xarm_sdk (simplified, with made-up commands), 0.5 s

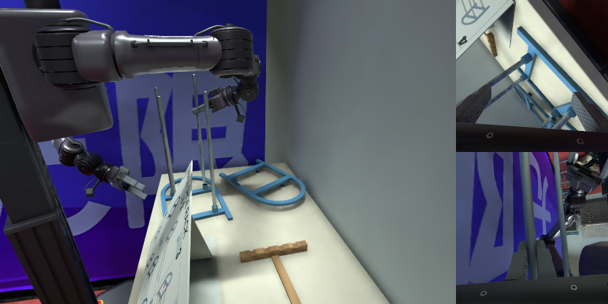R 432 36 349, -65 66 -37, -71 -70 0, 11. L 185 26 100, 62 -61 -49, 13 69 -71, 110. Base. Camera 47 -797 579, 48 78 -40, 84 -54 -5
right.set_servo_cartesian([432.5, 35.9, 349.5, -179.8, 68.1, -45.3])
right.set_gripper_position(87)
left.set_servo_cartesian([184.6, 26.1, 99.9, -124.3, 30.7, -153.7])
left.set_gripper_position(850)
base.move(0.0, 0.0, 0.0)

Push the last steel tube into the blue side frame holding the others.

right.set_servo_cartesian([432.7, 35.1, 345.9, -179.8, 67.9, -45.5])
right.set_gripper_position(2)
left.set_servo_cartesian([184.5, 26.2, 99.9, -124.4, 30.7, -153.7])
base.move(0.1, -0.1, 0.0)
